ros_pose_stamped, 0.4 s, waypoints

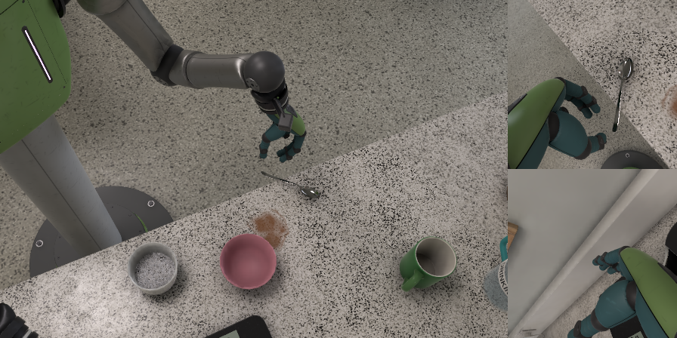R 587 -198 303, 73 66 -15, 56 -72 -42, 96, tips 15 -12 123, 21 106 124, 4 106 125, -13 107 122, -28 104 102. L 439 309 43, -6 -42 -90, -58 -72 38, 29, tips 15 -24 124, 24 -69 125, 6 -69 125, -10 -40 66, -21 -39 60. Camera 678 -141 954, -24 38 -89, 77 63 6
right_pose: {position: {x: 0.5871, y: -0.1985, z: 0.3028}, orientation: {x: -0.751, y: -0.113, z: -0.543, w: 0.359}}
right_gripper: {position: 0.0960}
right_thumb: {thumb_x: 0.0149, thumb_y: -0.0120, thumb_z: 0.1231}
right_index: {index_x: 0.0211, index_y: 0.1056, index_z: 0.1242}
right_middle: {middle_x: 0.0039, middle_y: 0.1063, middle_z: 0.1253}
right_ring: {ring_x: -0.0126, ring_y: 0.1067, ring_z: 0.1216}
right_little: {little_x: -0.0281, little_y: 0.1044, little_z: 0.1022}
left_pose: {position: {x: 0.4387, y: 0.3088, z: 0.0430}, orientation: {x: 0.927, y: -0.305, z: 0.036, w: 0.217}}
left_gripper: {position: 0.0295}
left_thumb: {thumb_x: 0.0149, thumb_y: -0.0242, thumb_z: 0.1243}
left_index: {index_x: 0.0237, index_y: -0.0686, index_z: 0.1253}
left_middle: {middle_x: 0.0064, middle_y: -0.0688, middle_z: 0.1253}
left_ring: {ring_x: -0.0097, ring_y: -0.0401, ring_z: 0.0664}
left_little: {little_x: -0.0214, little_y: -0.0391, little_z: 0.0600}

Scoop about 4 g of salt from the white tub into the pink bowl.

right_pose: {position: {x: 0.5870, y: -0.1983, z: 0.3027}, orientation: {x: -0.751, y: -0.113, z: -0.542, w: 0.359}}
left_pose: {position: {x: 0.4345, y: 0.3162, z: 0.0396}, orientation: {x: 0.928, y: -0.106, z: 0.051, w: 0.353}}
left_gripper: {position: 0.0290}
left_thumb: {thumb_x: 0.0150, thumb_y: -0.0246, thumb_z: 0.1241}
left_index: {index_x: 0.0237, index_y: -0.0687, index_z: 0.1252}
left_middle: {middle_x: 0.0064, middle_y: -0.0673, middle_z: 0.1253}
left_ring: {ring_x: -0.0097, ring_y: -0.0402, ring_z: 0.0666}
left_little: {little_x: -0.0207, little_y: -0.0390, little_z: 0.0593}
